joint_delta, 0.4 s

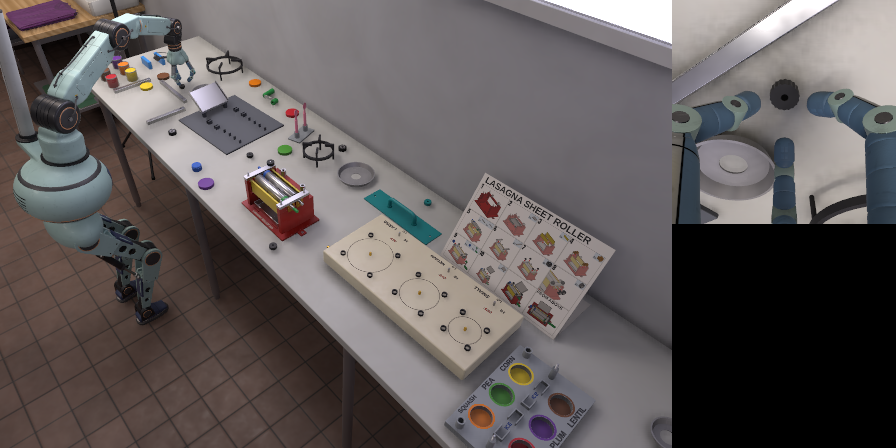R joints -21 53 52 -4 67 -2, 605 240 45, 0 0 -100, 91 42 0, 42, tips 0 -29 147, 25 15 146, -25 15 146. Torso joints 261. Base. Camera -480 -1843 1250, 51 51 -69, 70 -71 0

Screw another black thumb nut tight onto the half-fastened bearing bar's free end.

R495508527494464509501t500500500i500500500m500500500 B500500500
